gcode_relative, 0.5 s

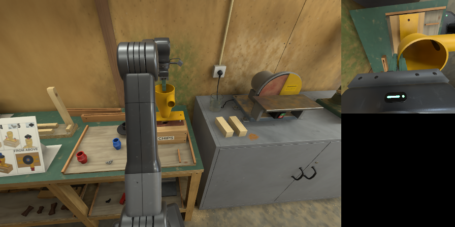R 656 -209 328, 0 0 -100, -98 21 0, 4. Base. Camera -84 -26 729, 76 -23 -61, -29 -96 0

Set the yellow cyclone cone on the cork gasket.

G91 G1 X0.4 Y-0.2 Z-7.4 A0.0 B0.0 C0.0 S0.0
